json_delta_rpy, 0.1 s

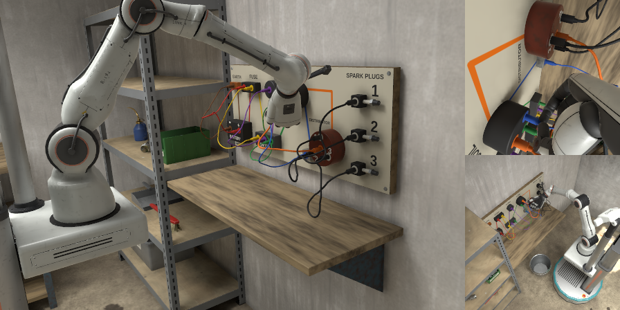R 753 65 1105, 43 90 3, 7 1 -100, 0, tips 23 58 154, 26 78 158, 9 63 93, -14 60 82, -31 58 75. Base. Camera -118 -1049 1315, 49 83 -26, 85 -52 -7

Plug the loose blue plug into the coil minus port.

{"arm": {"position": {"x": -2.5, "y": 0.0, "z": -0.2}, "thumb": {"thumb_x": 0.0, "thumb_y": 1.0, "thumb_z": -0.5}}, "base": {"forward": 0.4, "left": -0.1, "turn_left": 0.0}}
